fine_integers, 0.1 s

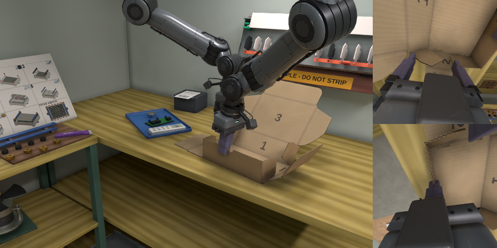R 173 39 62, -4 17 -99, 97 22 0, 2. L 276 157 83, 1 0 -100, -97 -23 -1, 94. Base. Camera -419 -751 512, 47 81 -35, 87 -50 0
17263,3905,6243,-18710,-23479,-1602,238,27650,15660,8286,-24566,19476,-137,9400,0,0,0

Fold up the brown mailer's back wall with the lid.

17238,3902,6043,-18716,-23467,-1588,0,25148,15126,8386,-24619,19545,-11,8396,-2,0,0
